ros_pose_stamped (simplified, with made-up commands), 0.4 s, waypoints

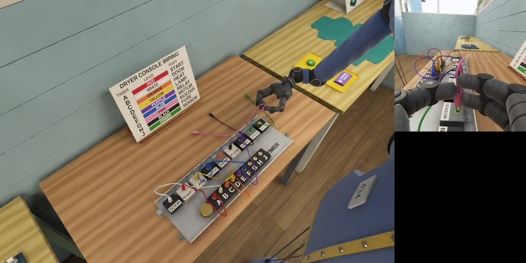R 454 -589 147, 28 95 -12, 96 -29 -2, 2, tips 0 -16 159, 15 5 160, -15 12 161. Base. Camera 307 243 1031, 31 -52 -80, -87 -49 -2
pose: {position: {x: 0.4543, y: -0.5890, z: 0.1474}, orientation: {x: -0.605, y: -0.442, z: -0.527, w: 0.401}}
gripper: {position: 0.0019}
thumb: {thumb_x: 0.0000, thumb_y: -0.0160, thumb_z: 0.1588}
index: {index_x: 0.0152, index_y: 0.0049, index_z: 0.1599}
middle: {middle_x: -0.0152, middle_y: 0.0118, middle_z: 0.1614}
base: {forward: 0.0000, left: 0.0000, turn_left: 0.000}

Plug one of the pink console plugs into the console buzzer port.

pose: {position: {x: 0.4534, y: -0.5916, z: 0.1361}, orientation: {x: -0.602, y: -0.437, z: -0.531, w: 0.405}}
gripper: {position: 0.0000}
thumb: {thumb_x: 0.0000, thumb_y: -0.0100, thumb_z: 0.1557}
index: {index_x: 0.0152, index_y: 0.0016, index_z: 0.1582}
middle: {middle_x: -0.0152, middle_y: 0.0050, middle_z: 0.1582}
